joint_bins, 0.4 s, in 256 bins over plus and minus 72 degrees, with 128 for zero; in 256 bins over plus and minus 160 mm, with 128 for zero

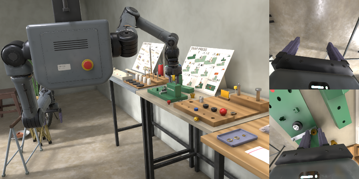R joints 115 8 116 110 54 14 -25, 321 -570 863, 0 -1 -100, -4 -100 0, 29. L joints 7 0 -4 95 3 -102 2, 469 220 673, 0 0 -100, 0 100 0, 94. Torso joints 329. Base. Camera -1126 -71 1268, 95 -16 -26, -19 -98 -7

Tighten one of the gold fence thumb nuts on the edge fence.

119 125 120 126 141 123 53 77 128 128 128 128 128 128 128 255 128 128 128 128
